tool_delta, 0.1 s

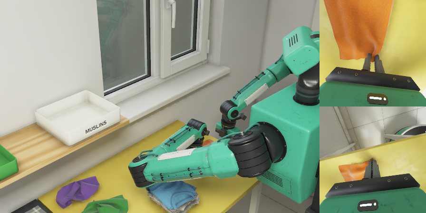R 318 1113 1573, -1 100 0, 67 0 -74, 2. L 149 1114 1416, -1 100 1, 67 1 -75, 12. Base. Camera 1907, 0 49 87, 100 0 0

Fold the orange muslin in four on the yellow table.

R500500502500500500501 L500500503500500500498 B500500500
